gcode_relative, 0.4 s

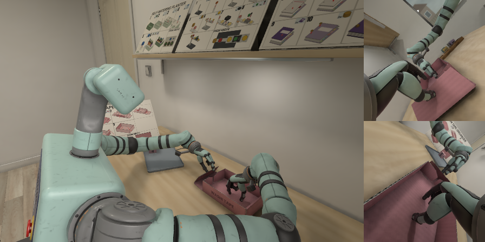R 600 -77 774, 0 0 -100, -11 99 0, 26, tips 13 12 104, 13 66 105, 5 36 62. L 588 66 821, 6 -59 -81, -8 80 -59, 21, tips 13 -16 104, 13 -62 105, 5 -37 63. Base. Camera 74 -505 1314, 51 79 -32, 84 -55 -2

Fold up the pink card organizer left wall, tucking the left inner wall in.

T1 G91 G1 X0.0 Y0.0 Z0.0 A0.0 B0.0 C0.0 S11.2
T2 G91 G1 X1.3 Y-19.6 Z2.3 A-1.1 B-0.1 C0.2 S20.1
